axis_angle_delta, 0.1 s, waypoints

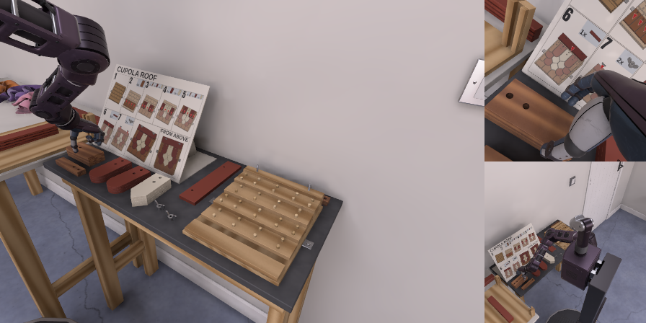R 478 26 54, 3 17 -98, 99 -15 0, 61, tips 12 3 104, 20 76 105, 5 76 105, -9 33 55, -18 33 50. Base. Camera -67 -706 475, 81 30 -50, 38 -92 6

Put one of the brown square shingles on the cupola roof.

position: 0.0 0.1 -0.9; rotation: 0.57 -0.81 0.09 0.1; gripper: 6.1; thumb: 0.0 0.0 0.0; index: 0.0 0.0 0.0; middle: 0.0 0.0 0.0; ring: 0.0 0.0 0.0; little: 0.1 0.0 0.0
